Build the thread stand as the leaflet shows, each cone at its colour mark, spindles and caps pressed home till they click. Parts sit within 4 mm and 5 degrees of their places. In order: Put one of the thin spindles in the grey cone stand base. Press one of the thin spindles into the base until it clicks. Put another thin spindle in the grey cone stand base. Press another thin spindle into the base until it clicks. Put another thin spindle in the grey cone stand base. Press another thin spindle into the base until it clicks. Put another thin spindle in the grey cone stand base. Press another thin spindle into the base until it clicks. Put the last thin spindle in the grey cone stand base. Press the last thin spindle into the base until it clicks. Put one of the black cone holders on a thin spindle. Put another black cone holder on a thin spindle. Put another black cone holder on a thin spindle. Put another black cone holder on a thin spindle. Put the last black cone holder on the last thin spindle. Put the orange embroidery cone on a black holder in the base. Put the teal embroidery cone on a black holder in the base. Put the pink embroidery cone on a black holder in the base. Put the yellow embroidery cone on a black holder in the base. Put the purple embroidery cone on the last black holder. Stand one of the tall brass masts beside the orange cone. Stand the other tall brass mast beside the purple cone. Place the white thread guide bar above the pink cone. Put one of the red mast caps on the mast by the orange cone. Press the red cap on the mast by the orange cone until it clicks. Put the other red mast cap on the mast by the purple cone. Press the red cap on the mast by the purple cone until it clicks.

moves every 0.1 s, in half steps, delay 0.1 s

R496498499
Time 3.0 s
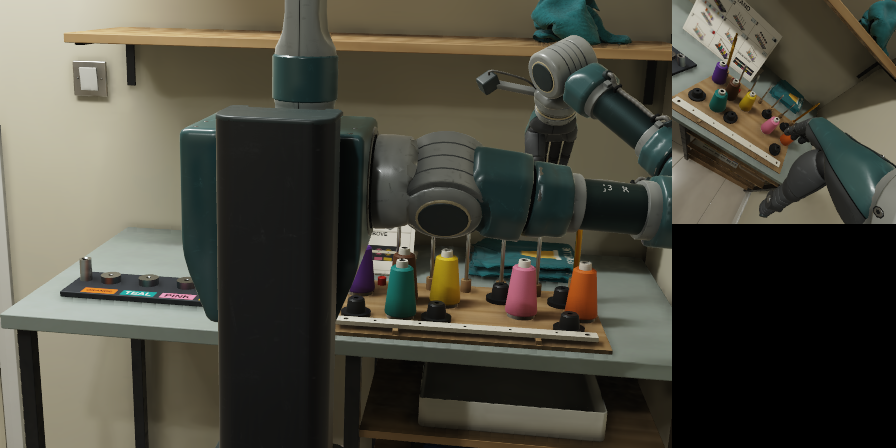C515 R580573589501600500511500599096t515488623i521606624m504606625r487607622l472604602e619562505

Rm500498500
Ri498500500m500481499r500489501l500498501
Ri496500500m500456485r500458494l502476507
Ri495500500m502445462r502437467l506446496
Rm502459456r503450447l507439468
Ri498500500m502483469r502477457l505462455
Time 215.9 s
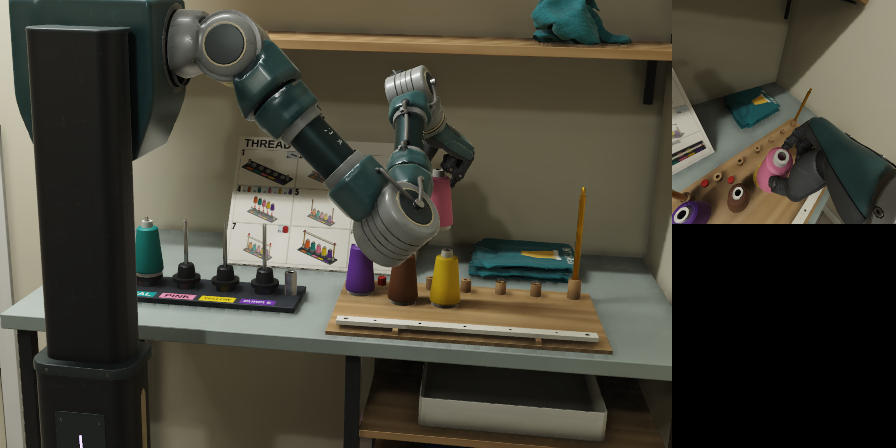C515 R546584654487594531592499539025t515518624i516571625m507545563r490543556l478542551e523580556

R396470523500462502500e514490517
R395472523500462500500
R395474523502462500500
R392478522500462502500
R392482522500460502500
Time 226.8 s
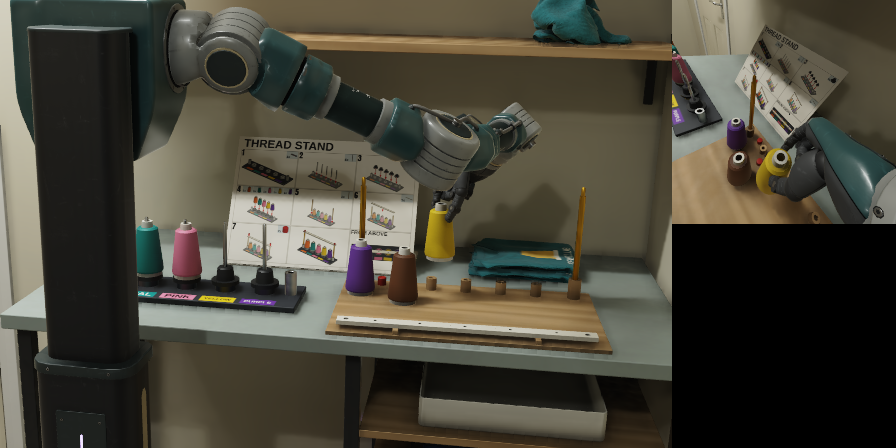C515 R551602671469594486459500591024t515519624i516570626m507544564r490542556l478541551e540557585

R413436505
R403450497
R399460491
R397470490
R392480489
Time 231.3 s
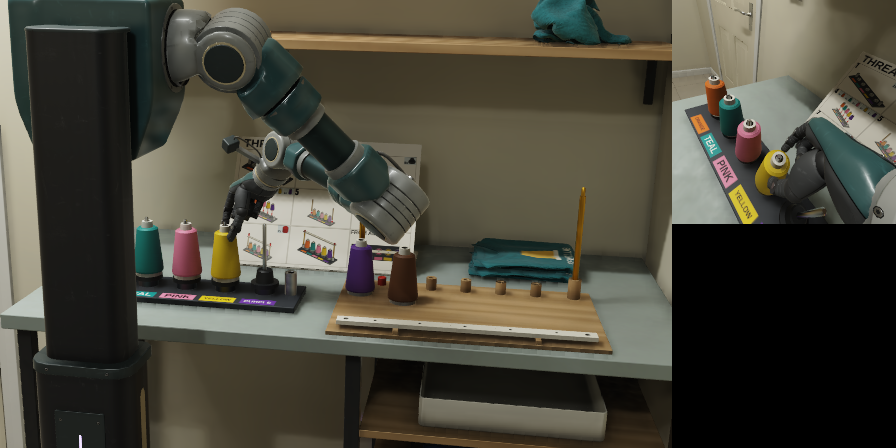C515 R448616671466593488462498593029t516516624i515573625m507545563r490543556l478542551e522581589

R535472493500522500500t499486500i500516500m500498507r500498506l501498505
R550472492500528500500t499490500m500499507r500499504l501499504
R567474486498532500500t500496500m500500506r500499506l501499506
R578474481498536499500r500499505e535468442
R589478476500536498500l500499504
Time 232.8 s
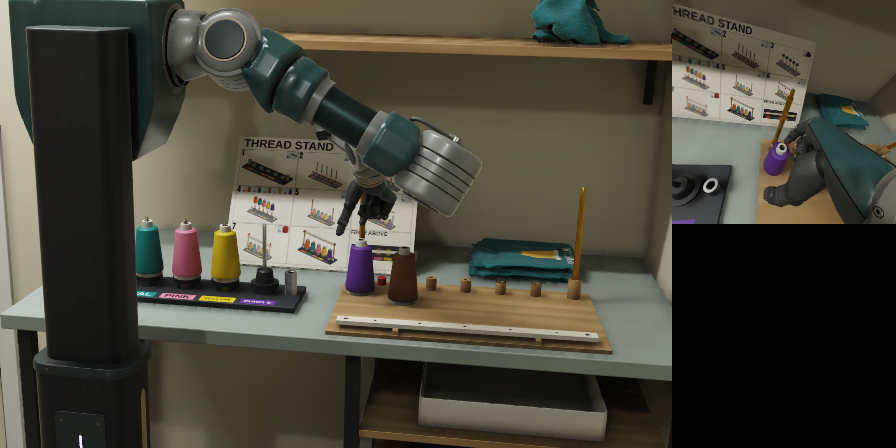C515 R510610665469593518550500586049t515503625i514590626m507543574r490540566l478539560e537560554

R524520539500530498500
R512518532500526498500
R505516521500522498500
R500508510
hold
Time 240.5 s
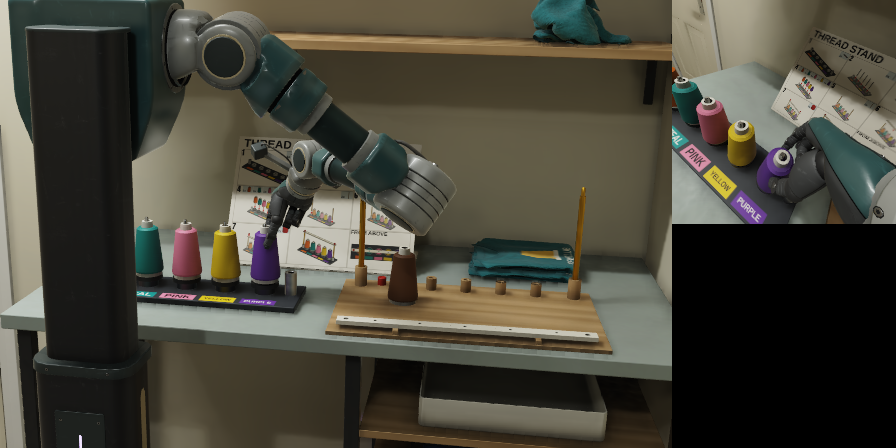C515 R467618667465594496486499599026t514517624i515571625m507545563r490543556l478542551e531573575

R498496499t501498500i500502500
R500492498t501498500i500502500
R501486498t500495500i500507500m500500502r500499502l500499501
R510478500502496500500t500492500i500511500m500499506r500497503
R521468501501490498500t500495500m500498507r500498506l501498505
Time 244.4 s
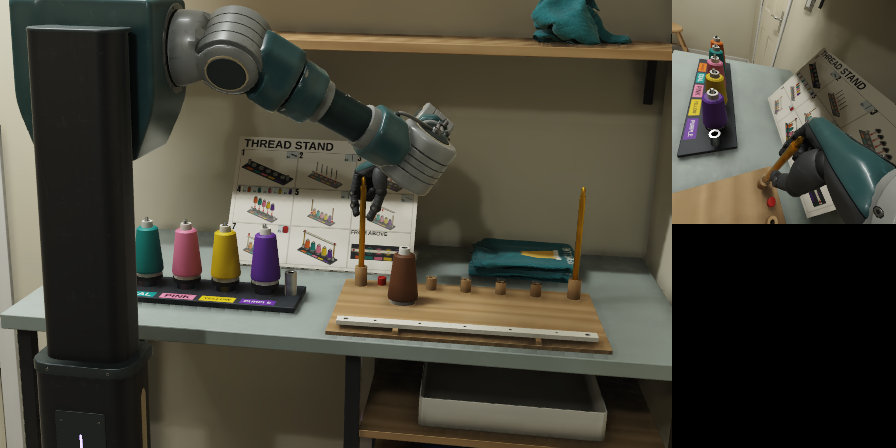C515 R514609686481597483429498570013t515525625i516563626m507544574r490540566l478539559e532563599

Rt500502499i500497499
Rt500505498i501491498m500500499r500500498l501500499
Rt501509496i502487496m500500497r500500497l501500497
Rt501511497
Rt501511497m500500497r500500497l501500497
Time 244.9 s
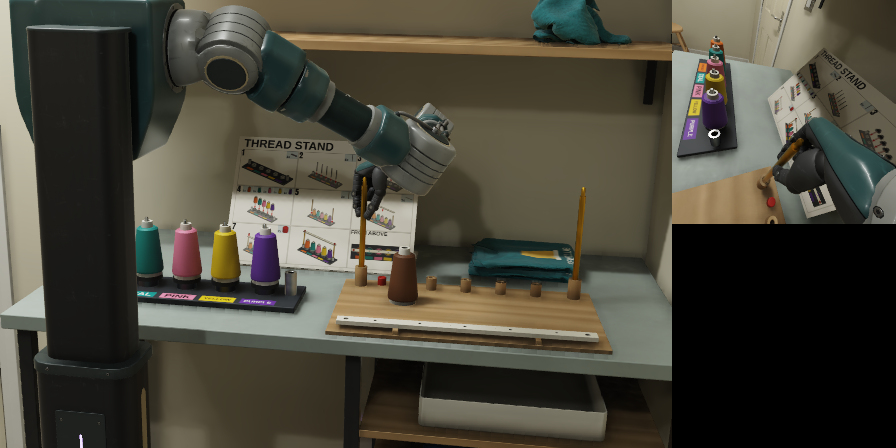C515 R514609686480597483429498570002t515533624i516555625m507544572r490540564l479539557e532563599

Rm500500497r500500497
Rm500500497l500500498
Rm500500497r500500497l500500498
hold
Rm500500497r500501497l500501498
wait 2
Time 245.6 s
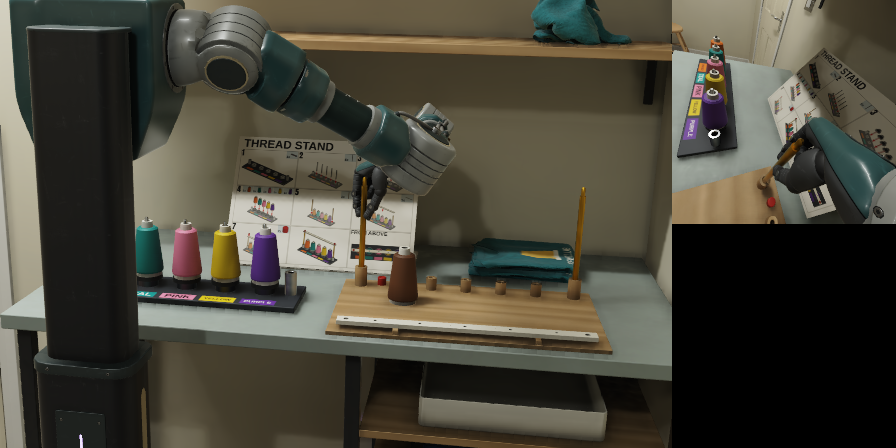C515 R514609686480597483429498570002t515533624i516555625m507544566r490540558l479540553e532563599

Rt502511497m500500497r500501499l500501499
hold
hold
R498490499m500501499r499501499l500501499
R498482499
R498474499
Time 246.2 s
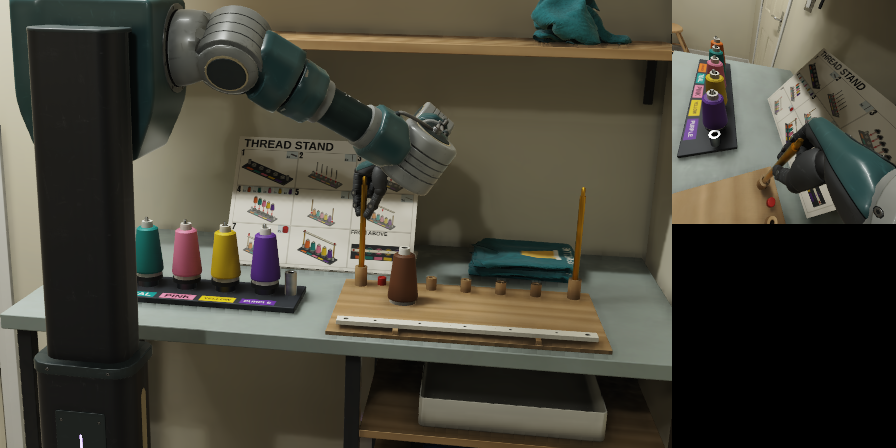C515 R514608686480597483429498570002t515534624i516555625m507545563r490542557l478542551e532563599

R497470497
R497470497
R497470497
R492462492
R483454481
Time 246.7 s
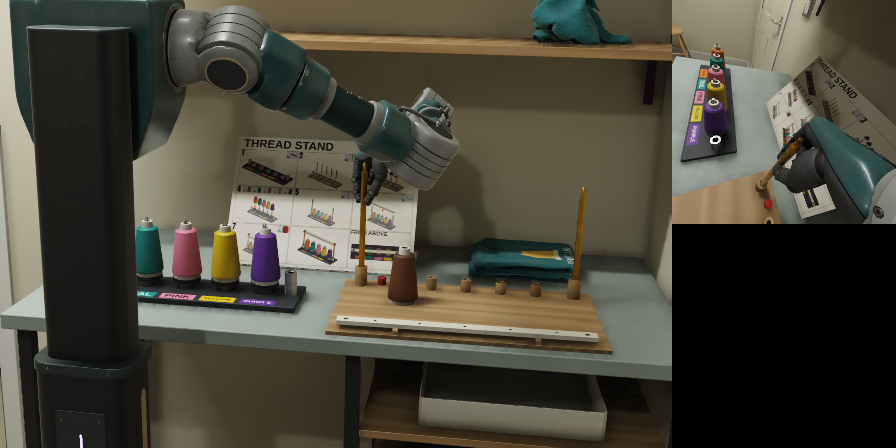C515 R514601686480597483429498570002t515534624i516556625m507545562r490542556l478542551e534561599

R467458467
R454466454
R444472448500498500500
R440474447
R433474442
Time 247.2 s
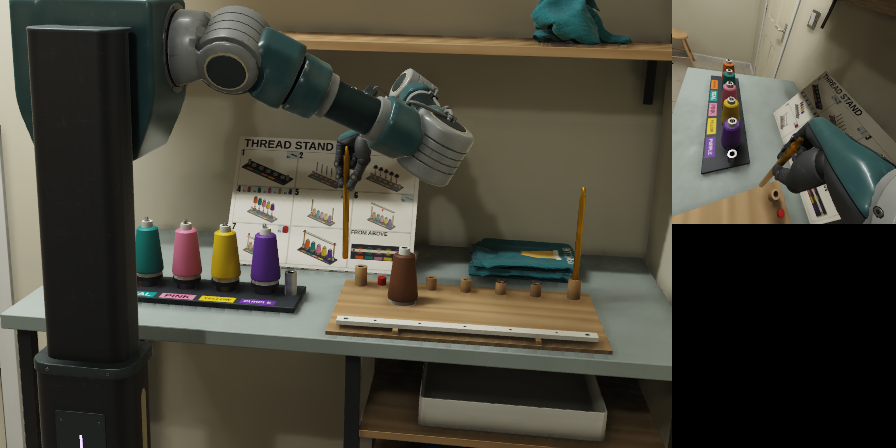C515 R504592676481597483428498570002t515534624i516556625m507545562r490542556l478542551e538557591

R425476436
R418478431e520468456
R412480433498502500500
R407484438
R402490445500502500500
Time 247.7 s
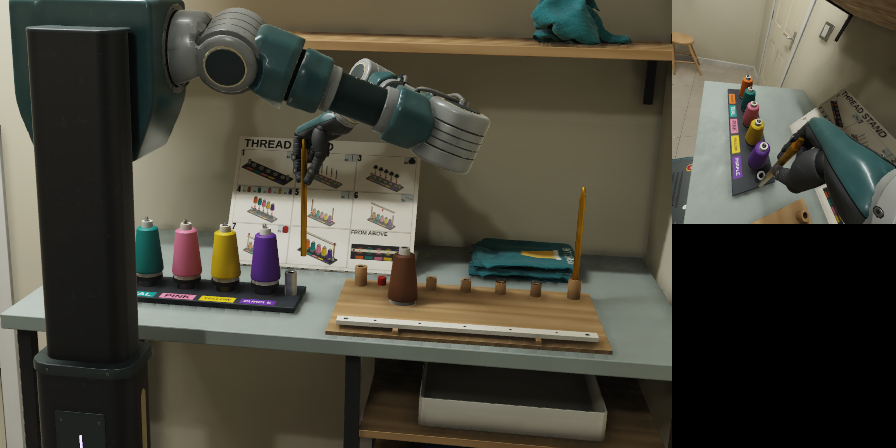C515 R485586661481597483429498570002t515534624i516556625m507545562r490542556l478542551e543551580

R398494455500502500500
R395494464
R391494475500502500500
R389494484
R389496492
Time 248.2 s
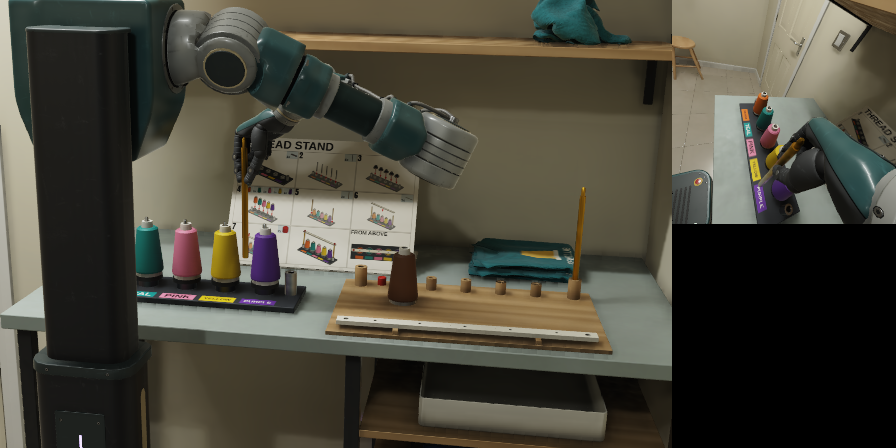C515 R455584650481597484430498571002t515534624i516556625m507545562r490542556l478542551e539558585

R388496498
R387496503
R388496506
R389498508500498500500e407546576
R389500510e402538571
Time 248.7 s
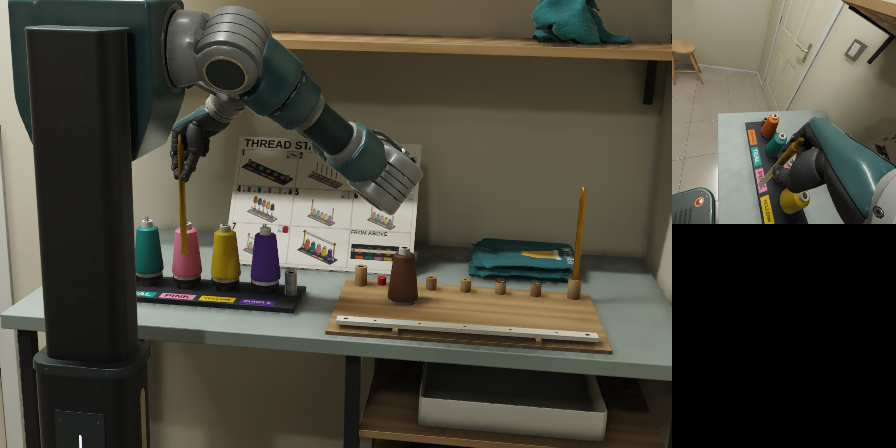C515 R426584652480597484430498571002t515534624i516556625m507545562r490542556l478542551e521574607

R389502510
R390502512
R391504516
R394506521
R400508528
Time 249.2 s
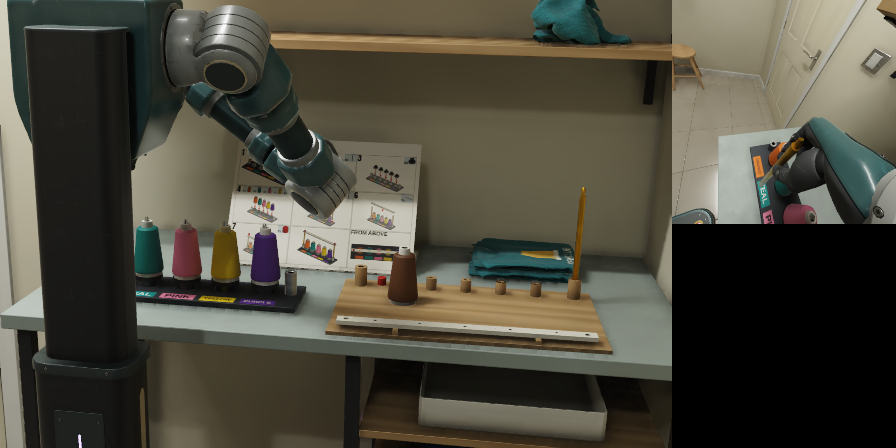C515 R400585655481597483429498571002t515534624i516556625m507545562r490542556l478542551e494581625

R408510535500500502500
R422514544
R438516552
R459516553
R477514549
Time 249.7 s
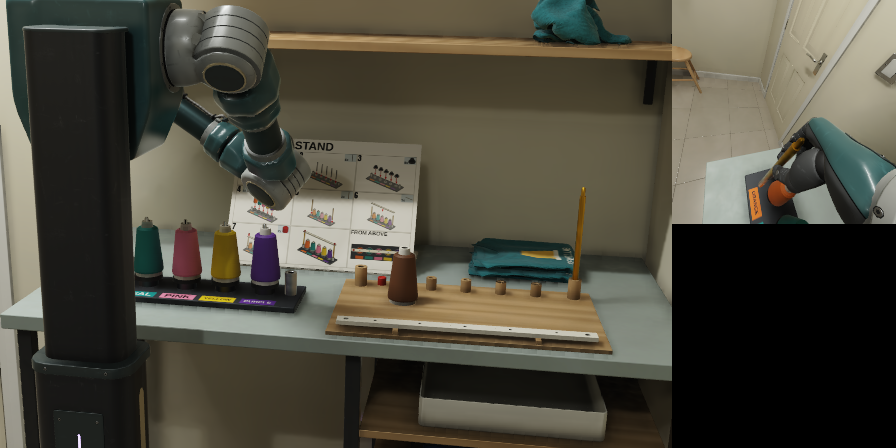C515 R376589667481597483429498570002t515534624i516556625m507545562r490542556l478542551e474580634

R488514542
R492512535
R496512526
R500510516
R499506506500500500500
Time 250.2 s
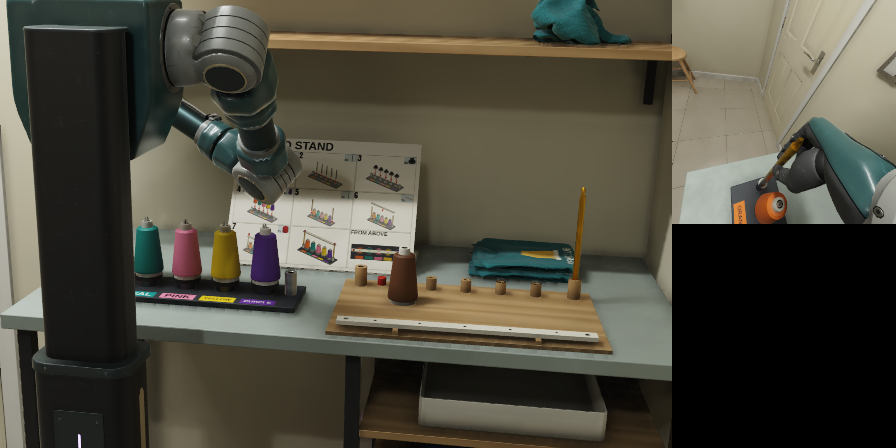C515 R373592677480597483429498570002t515534624i516556625m507545562r490542556l478542551e470578636

hold
Rt503510497r500501499
hold
hold
hold
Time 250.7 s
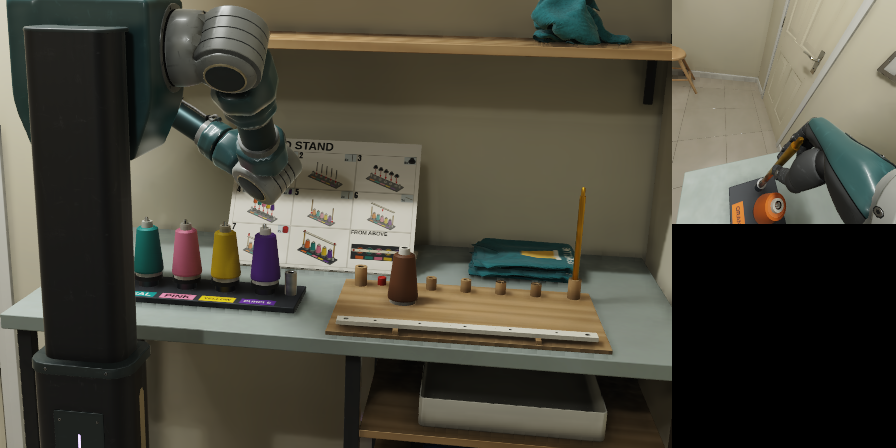C515 R373593678480597483429498570002t516534624i516556625m507545562r490543556l478542551e470578636

R500500498
R501502498
hold
hold
hold
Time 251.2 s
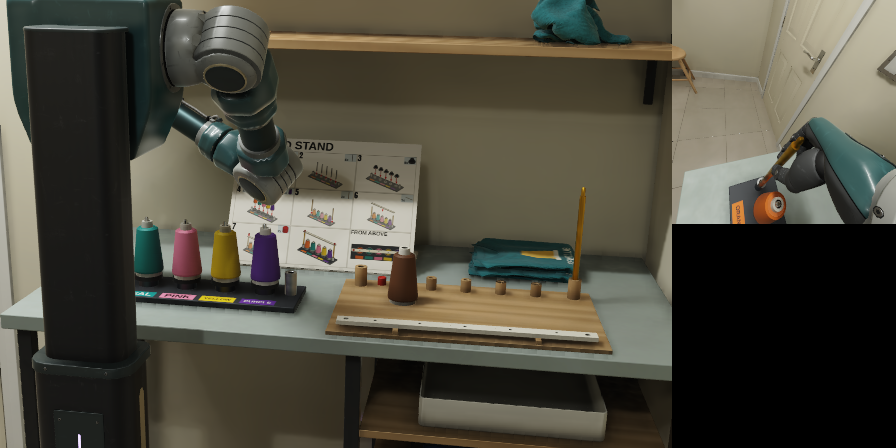C515 R374593678480597483429498570002t517534624i516556625m507545562r490543556l478542551e470578636

R498500499t500510497
R496502501
R495504503
R495504503
R495504503
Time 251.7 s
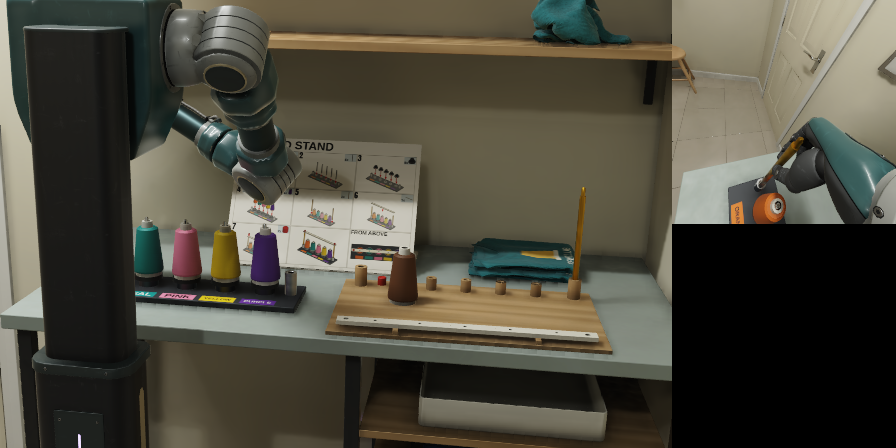C515 R373594679480597483429498570002t516534624i516556625m507545562r490543556l478542551e470578636

R495506503
R495506503
R495506503
hold
R498502500
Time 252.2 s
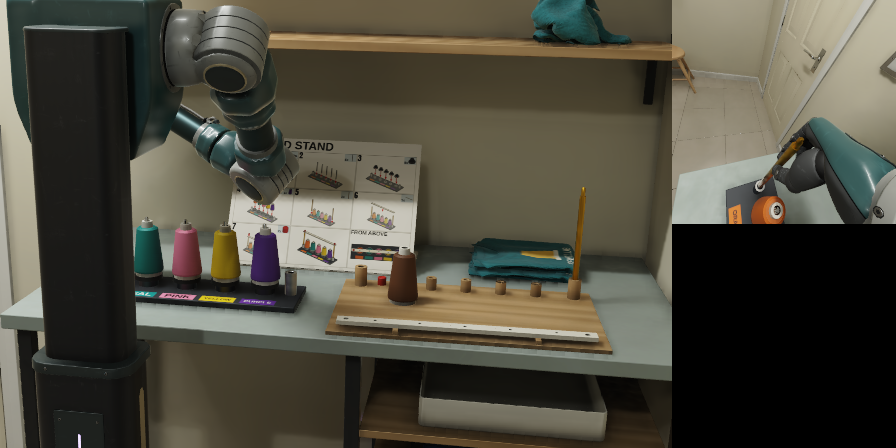C515 R372596680480597483429498570002t516534624i516556625m507545562r490543556l478542551e468578636

R498502499
R500504498
hold
R500502498
R498502499
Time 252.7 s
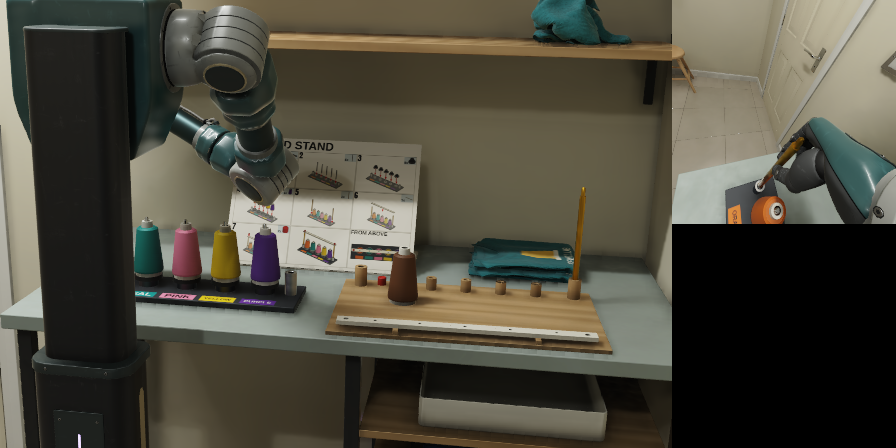C515 R372597680480597483429498570002t516534624i516556625m507545562r490543556l478542551e468578636

R498504499
R499504496
R504504493
R506504492
hold
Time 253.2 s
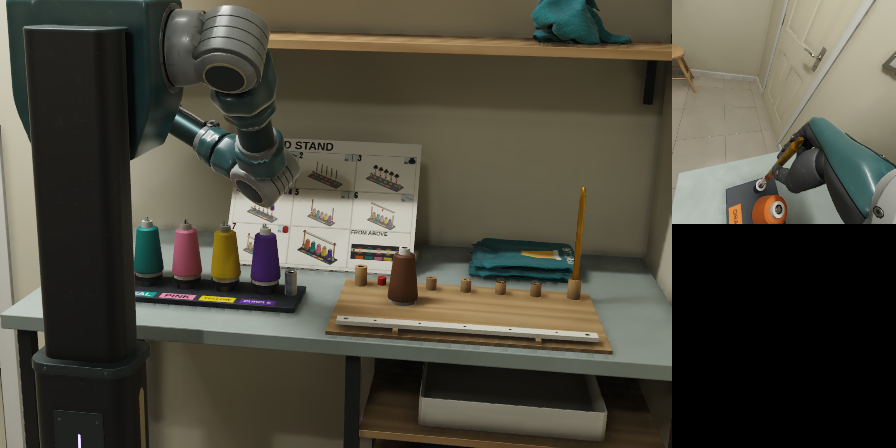C515 R373598680480597483429498570002t516534624i516556625m507545562r490543556l478542551e469579635

hold
hold
R498522499
R500542498
R500546498
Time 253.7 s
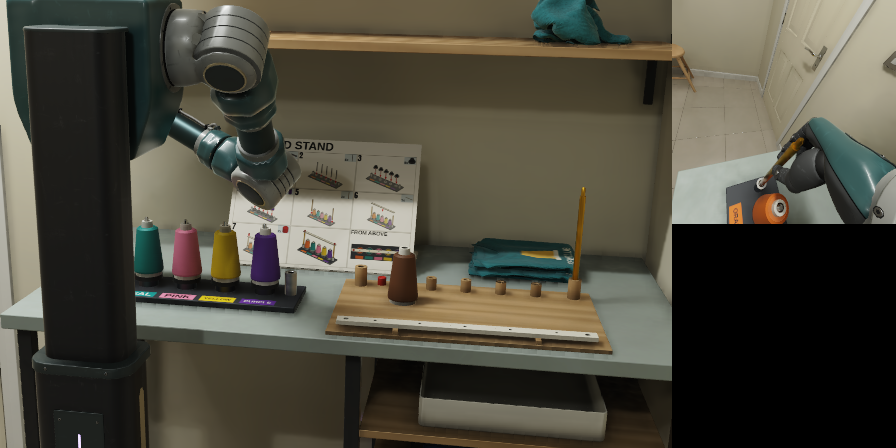C515 R373600680480597483429498570002t516534624i516556625m507545562r490543556l478542551e469580634

R500534498
R500520498
hold
hold
hold
